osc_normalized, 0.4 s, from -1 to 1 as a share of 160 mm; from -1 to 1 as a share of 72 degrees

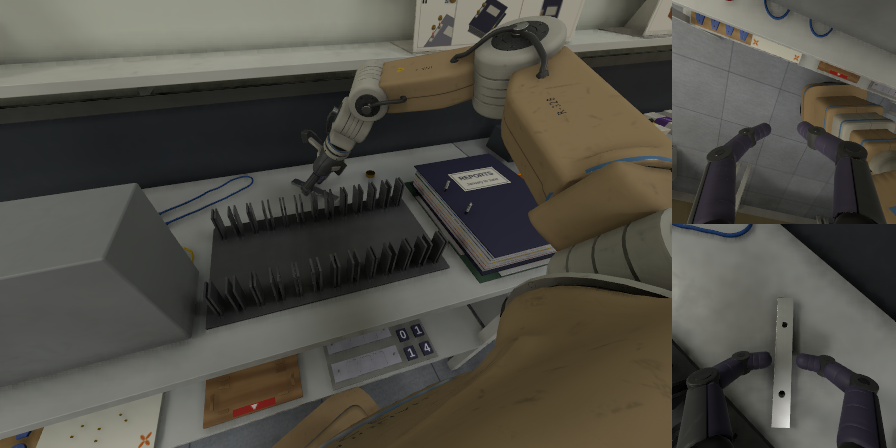R 575 -325 7, 44 17 -88, 35 -94 0, 25, tips 0 -21 130, 0 20 131. L 319 410 172, 0 0 -100, 0 -100 0, 30, tips 0 24 146, 0 -23 147. Base. Head -37 46. Camera 102 -48 429, 56 -41 -72, -60 -80 0

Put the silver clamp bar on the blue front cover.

[0.000, 0.001, -0.037, 0.000, 0.000, 0.000, 0.61, 0.000, 0.000, 0.000, 0.000, 0.000, 0.000, -0.002, 0.000, 0.001, 0.000, 0.000, 0.000, 0.52, 0.000, 0.000, 0.000, 0.000, 0.000, 0.000, 0.000, 0.000, 0.000, 0.000, 0.000]
